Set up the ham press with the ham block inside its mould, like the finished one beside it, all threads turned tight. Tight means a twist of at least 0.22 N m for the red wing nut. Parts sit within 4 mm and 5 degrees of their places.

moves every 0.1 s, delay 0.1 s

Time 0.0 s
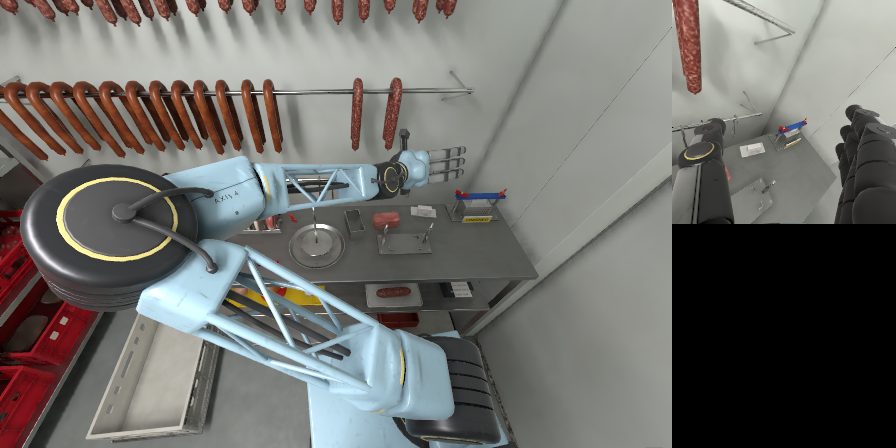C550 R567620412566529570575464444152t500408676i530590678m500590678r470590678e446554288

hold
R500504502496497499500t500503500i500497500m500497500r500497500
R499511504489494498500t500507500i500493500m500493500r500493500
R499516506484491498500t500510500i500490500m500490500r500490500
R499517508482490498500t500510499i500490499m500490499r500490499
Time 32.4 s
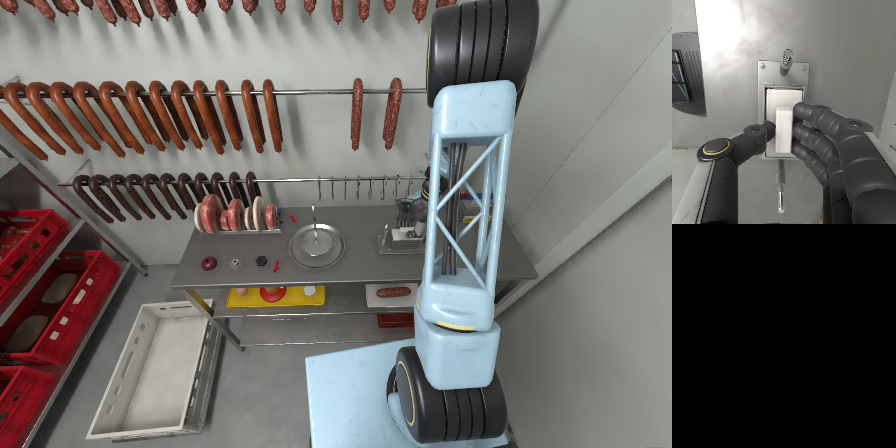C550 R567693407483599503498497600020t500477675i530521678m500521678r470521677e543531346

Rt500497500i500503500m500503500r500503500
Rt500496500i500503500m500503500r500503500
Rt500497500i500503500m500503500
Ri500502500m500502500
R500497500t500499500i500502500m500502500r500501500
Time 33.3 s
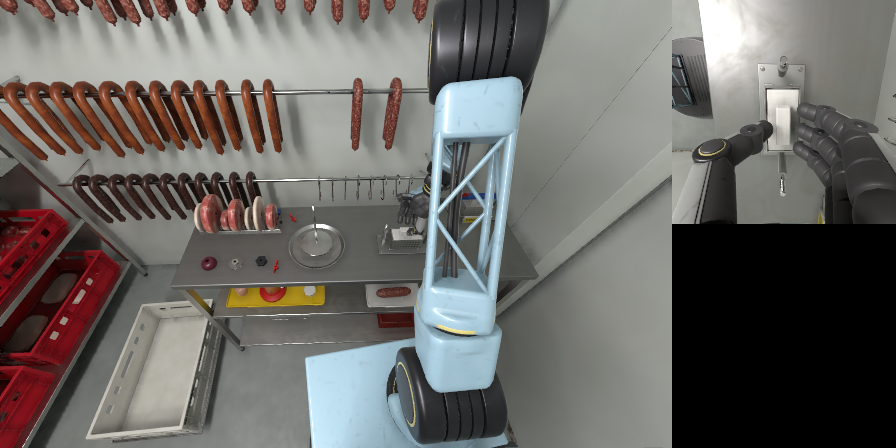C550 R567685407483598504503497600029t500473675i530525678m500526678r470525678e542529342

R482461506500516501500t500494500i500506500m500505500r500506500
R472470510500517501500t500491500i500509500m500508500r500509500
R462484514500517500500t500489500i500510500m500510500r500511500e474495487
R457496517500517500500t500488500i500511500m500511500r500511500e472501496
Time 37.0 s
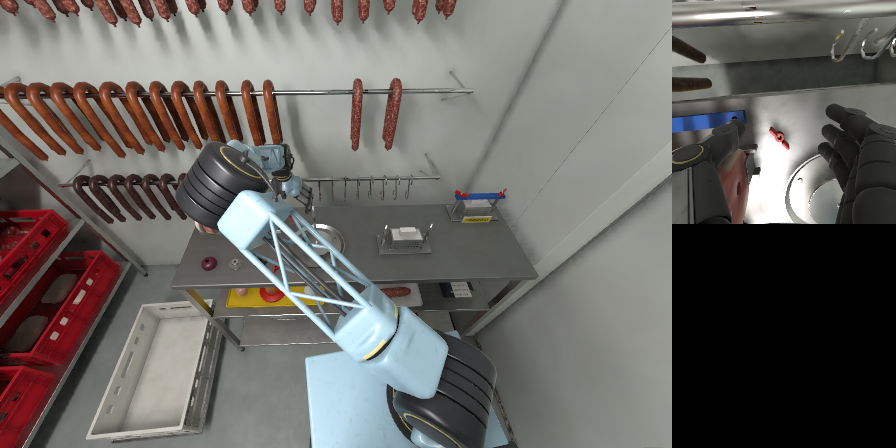C550 R452701448506599515599496489105t500435676i530563678m500563678r470563678e451576334

R490525500492503501500
R495521500496501501500e500518510
R498512500
hold
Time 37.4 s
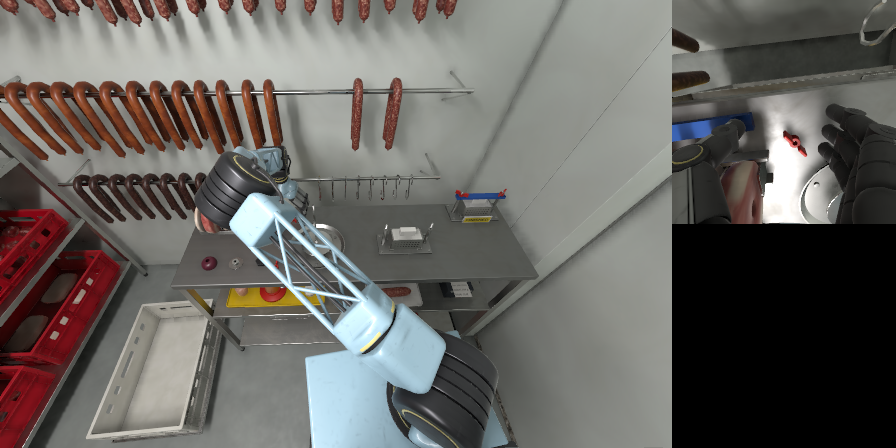C550 R447709448503600505599498486106t500434675i530563678m500563678r470563678e452586342

hold
hold
Rt500501501
R506506500
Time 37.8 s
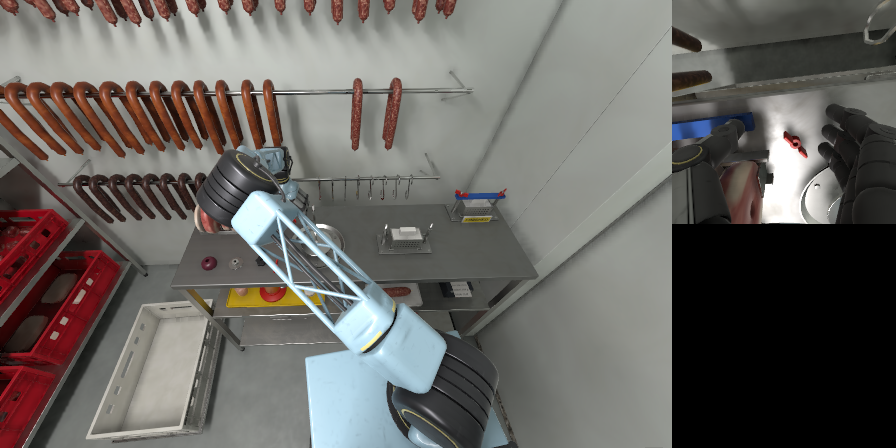C550 R447709448502600505599499487106t500434675i530563678m500563678r470563678e452586343

R517504501
R530504503
R539504504t500505501
R541503503t500506501
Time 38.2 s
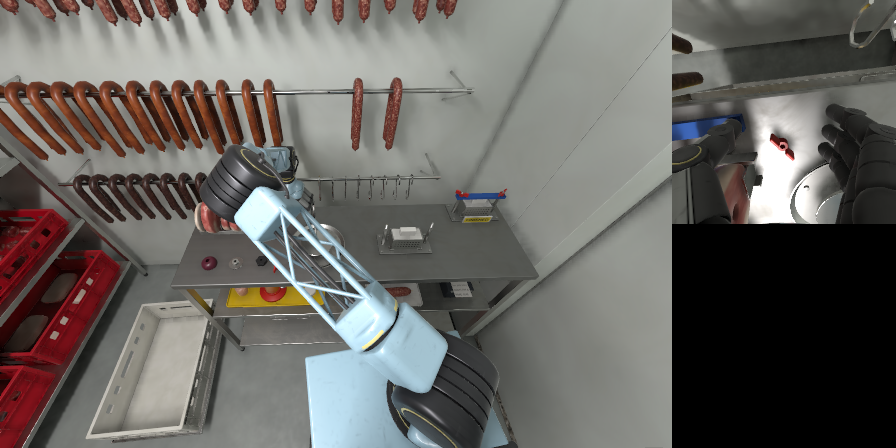C550 R454709449502600505599499487110t500429675i530563678m500563678r470563678e454584344

R542503502t500508501e507497507
R543504502t500509501e507498507
R542502502t500503500e509496507
R541499502t500499500e512493508
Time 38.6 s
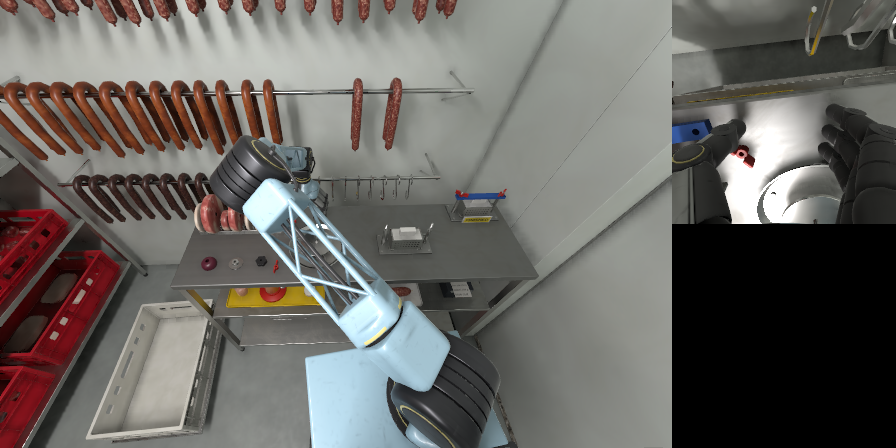C550 R471710450503600505599497487104t500436676i530563678m500563678r470563678e459581347

R540499501e513493509
R539500502e514494510
R538500502e515493510
R536499501e514494509
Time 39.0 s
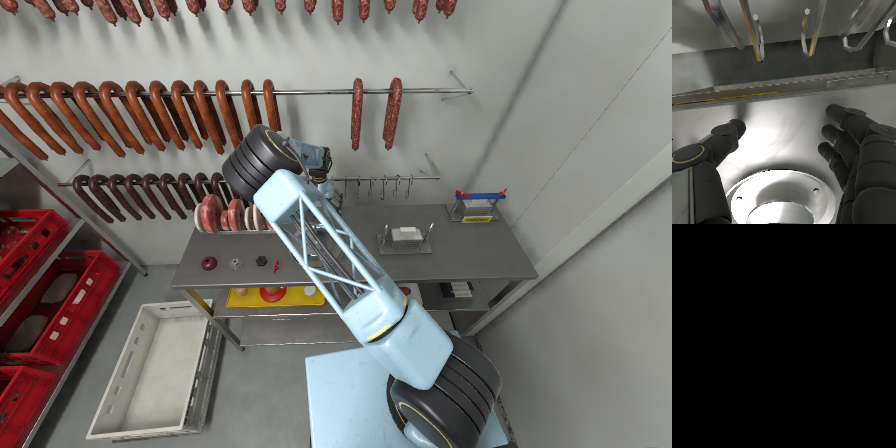C550 R487710450504600505599496487105t500435676i530563678m500563678r470563678e464578351

R530499501
R521500500
hold
R502500500
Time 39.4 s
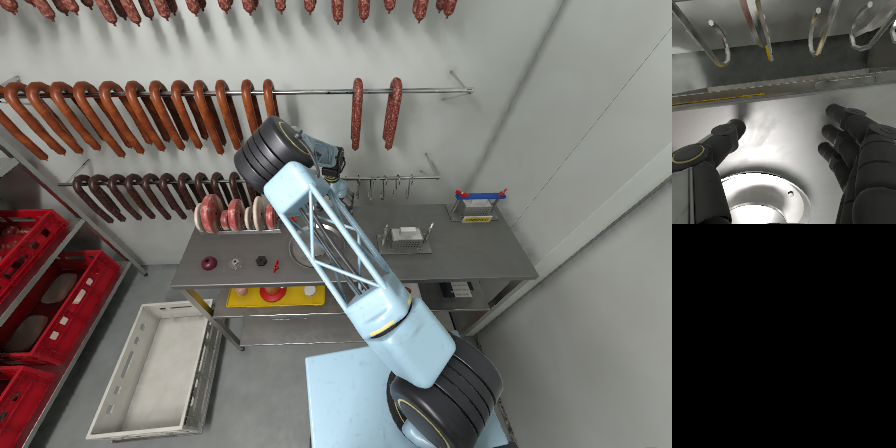C550 R497710450504600505599496487105t500435676i530563678m500563678r470563678e469576354

hold
hold
R485491499
R468483498500499499500
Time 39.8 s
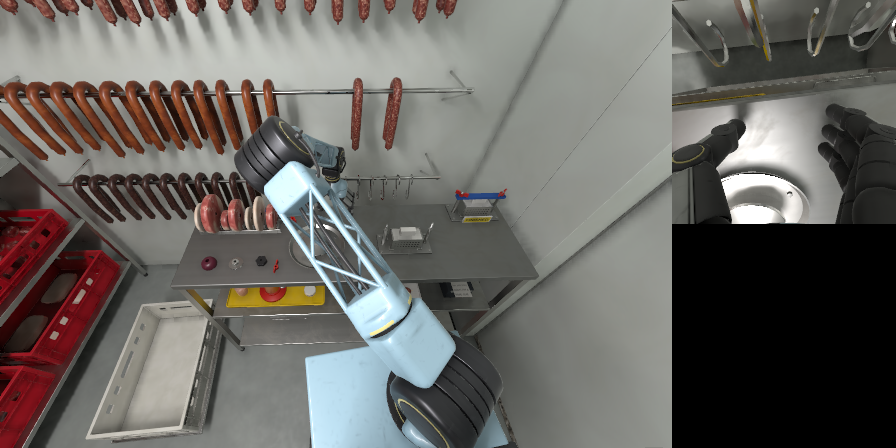C550 R497710451505600505599496486105t500435676i530563678m500563678r470563678e470576354

R453480497
R450486497500499498500e477505481
R449491498500499498500e476510482
R447494497500499498500e477512484
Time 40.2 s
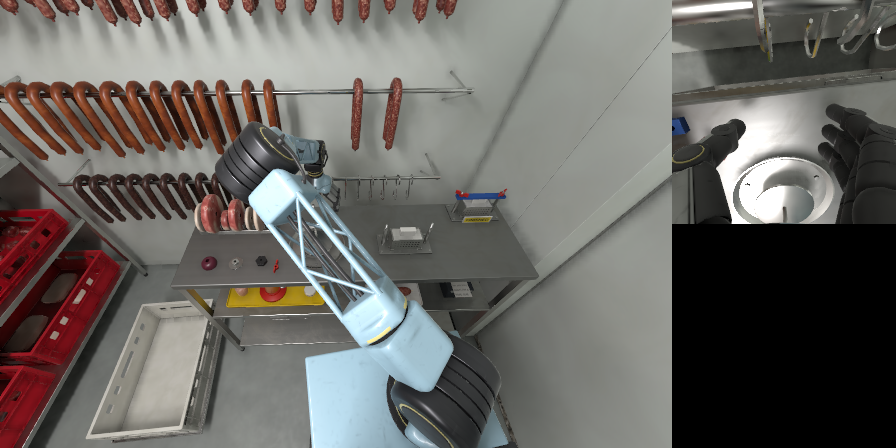C550 R479703450506600505599494488105t500435676i530563678m500563678r470563678e463576347

R446495497500499499500e480512486
R449497497500499499500e482514489
R459508498500499499500
R470518498500499499500
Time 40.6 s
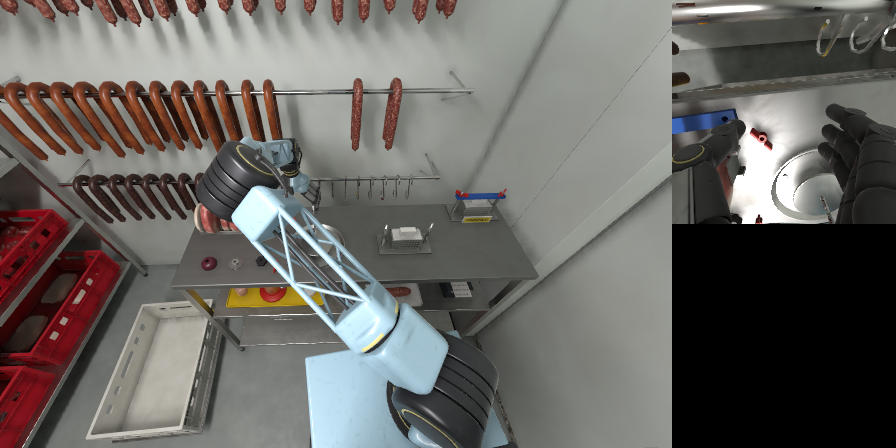C550 R457702449509599505599492489105t500435676i530563678m500563678r470563678e453583341

R485523499
R494519500
R499511500
hold
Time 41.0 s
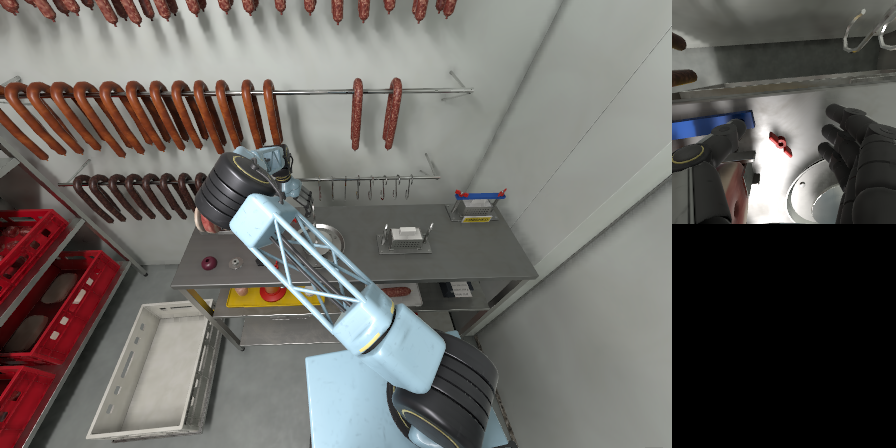C550 R452708449508600505599492490104t500436676i530563678m500563678r470563678e451587342

Rt500498500
hold
Rt500497500
R502508500t500496500
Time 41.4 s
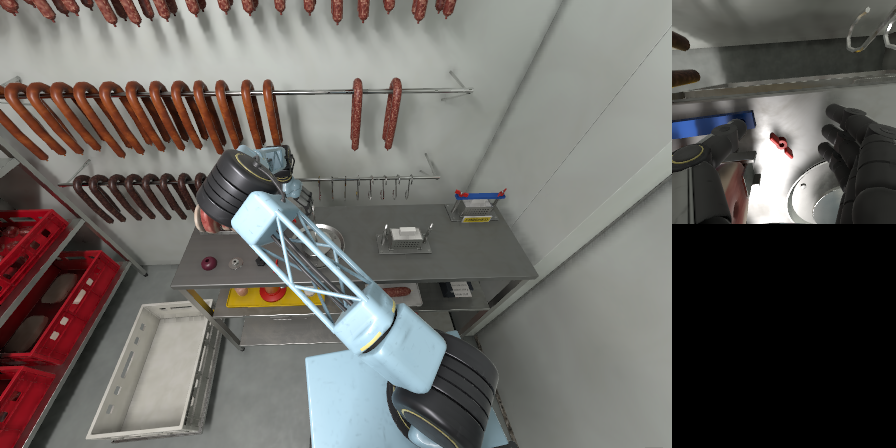C550 R452708449506600505599495490103t500437676i530563678m500563678r470563678e452586343

R505508500
R510508500t500495501
R514507501499500496500
R518507501
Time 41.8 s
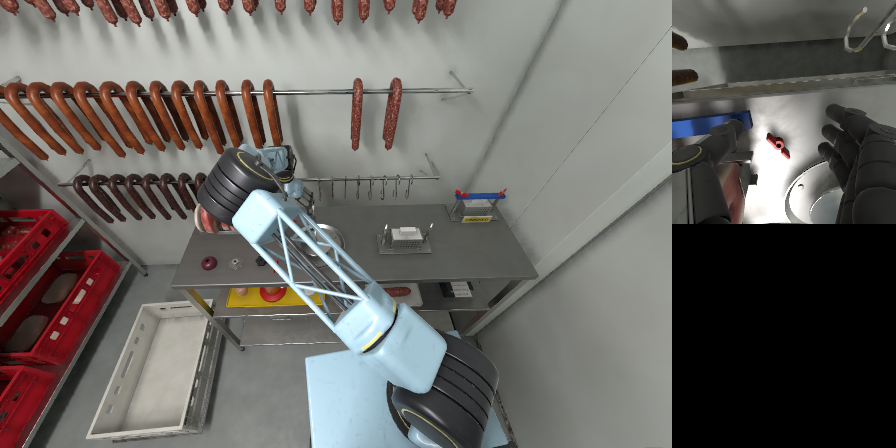C550 R454708449506600505599495490109t500431675i530563678m500563678r470563678e453585343

R520507502t500504501
R522506502t500508501
R523506502t500512502
R519506501t500514502
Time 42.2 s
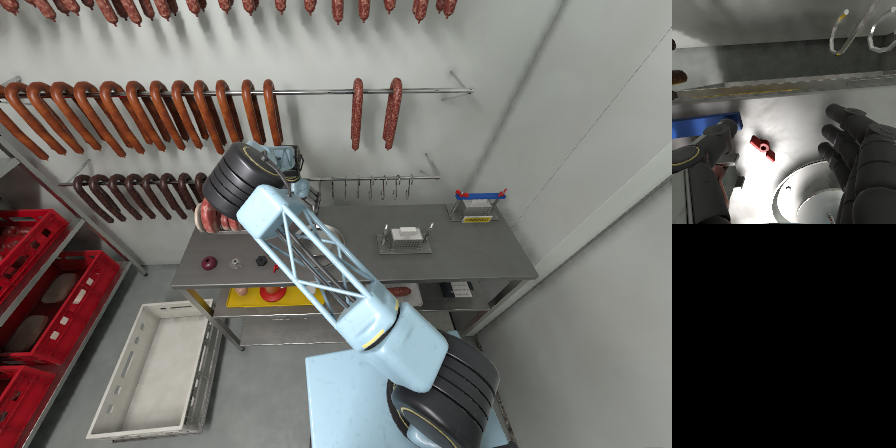C550 R461708450506600505599495490115t500424675i530563678m500563678r470563678e455583345

R512506500t500515502
Rt500517502
Rt500517501
Rt500517501
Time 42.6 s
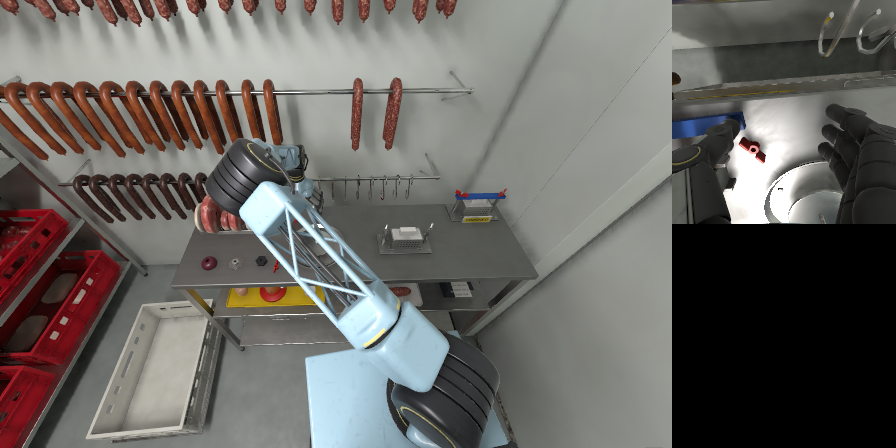C550 R464708450506600505599495490111t500429675i530563678m500563678r470563678e457582346

Rt500514501
hold
hold
Rt500505501
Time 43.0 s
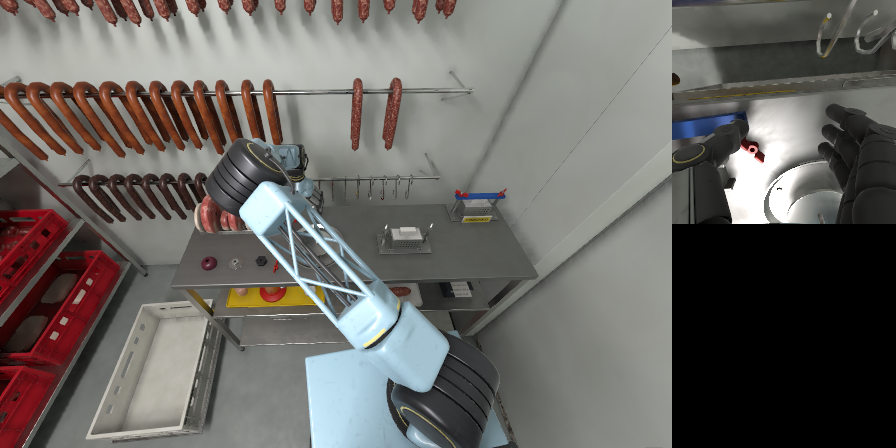C550 R464708450506600505599495490100t500440676i530563678m500563678r470563678e457582346

R504508499t500503501e492511497
R508508499t500502501e493510498
R513508499t500502501e496508500
R519508500t500502501e498507502
R523508500t500502501
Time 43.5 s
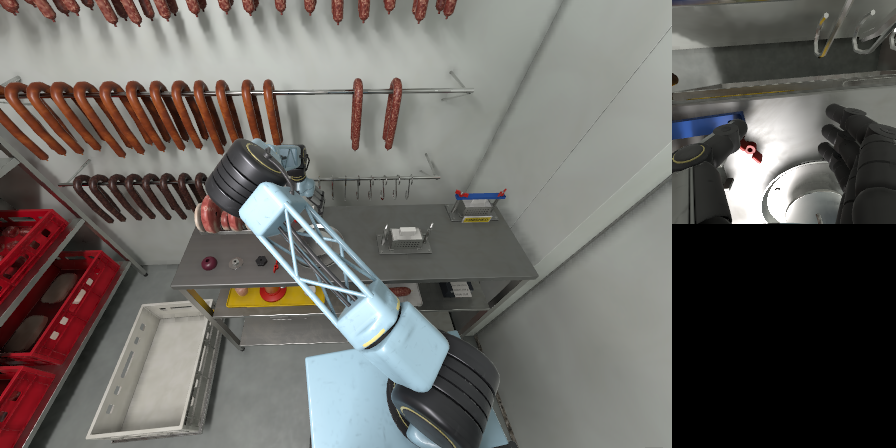C550 R467708450506600505599495490103t500437676i530563678m500563678r470563678e458582346

R524508501
R524508501t500503501
R523504501t500499500
R522499500t500497499
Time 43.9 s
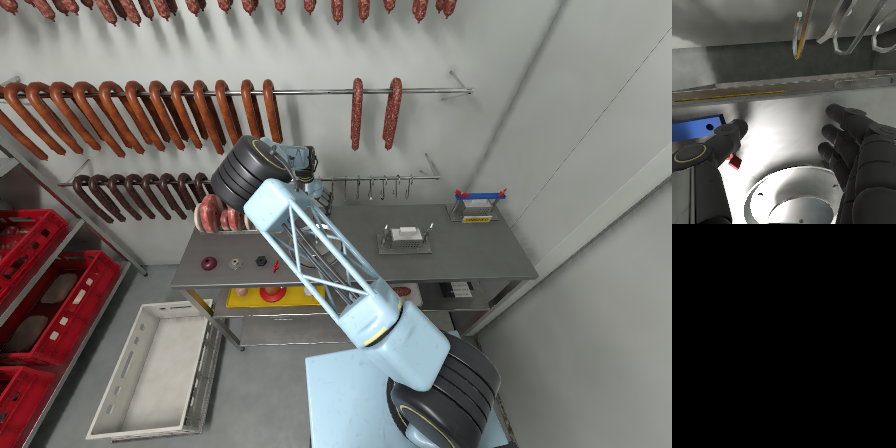C550 R476710450508600504599493490102t500438677i530563678m500563678r470563678e460582348

R522499501t500496499
R522500502
R522500501
R522499501
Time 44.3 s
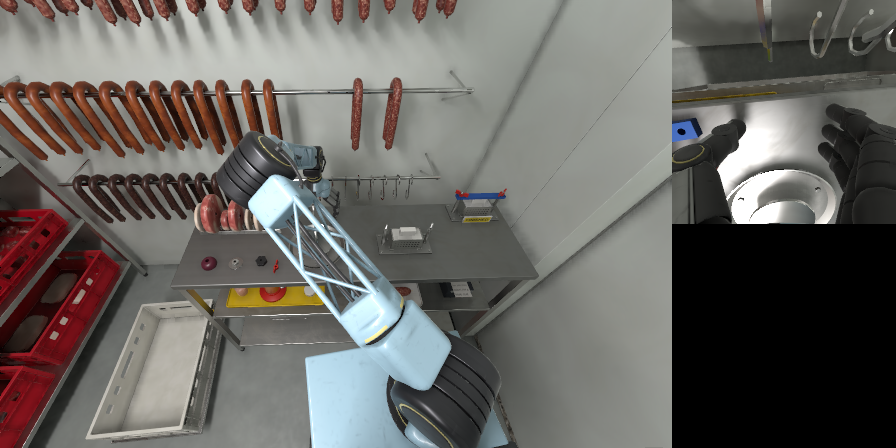C550 R483710450509599504599491490105t500435676i530563678m500563678r470563678e462581349

R521499501
R521500501
R521500501e506499505
R520500501
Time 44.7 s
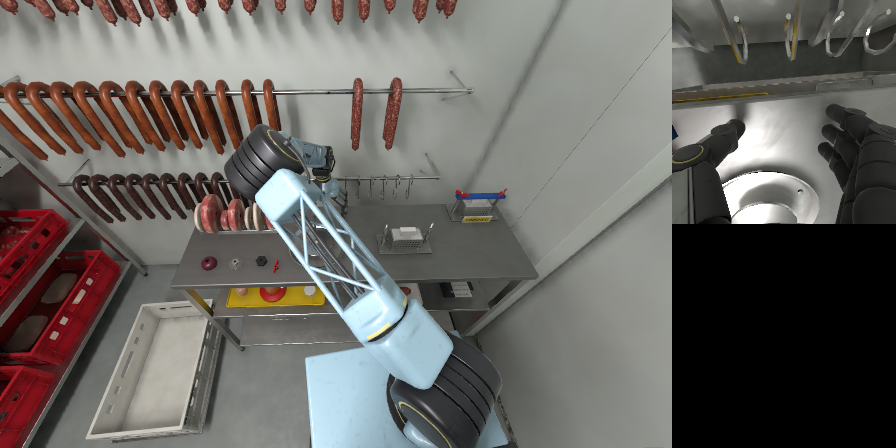C550 R492710451509599504599491490105t500435676i530563678m500563678r470563678e465579352

R517500501
R514500501
R508500500
hold
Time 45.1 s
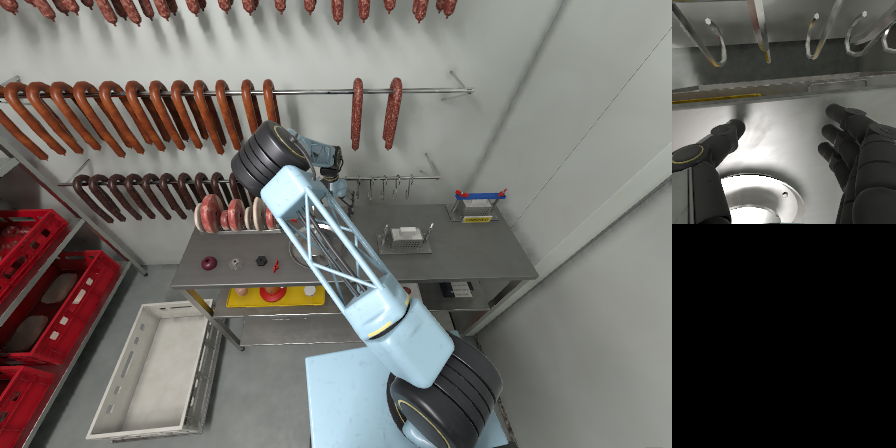C550 R499710451509599504599491490105t500435676i530563678m500563678r470563678e468578354

hold
hold
R497492497500494500500t500502500i500499500r500499500
R492483494500488501500t500505500i500496500m500496500r500495500
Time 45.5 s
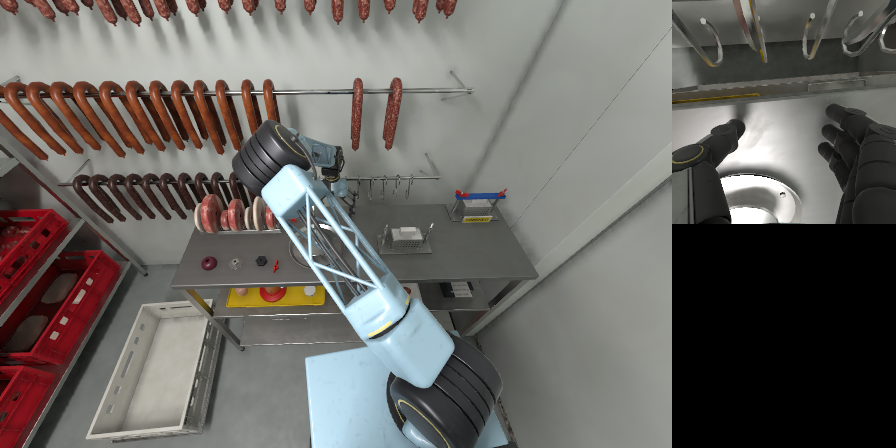C550 R499710451509599504599491490105t500435676i530563678m500563678r470563678e468578354

R489478492501483501500t500508500i500492500m500493500r500492500
R488481493501481501500t500511500i500490500m500490500r500489500
R485486495500480501500i500489500m500489500r500489500
R482488497500480501500t500506500i500489500m500489500r500489500
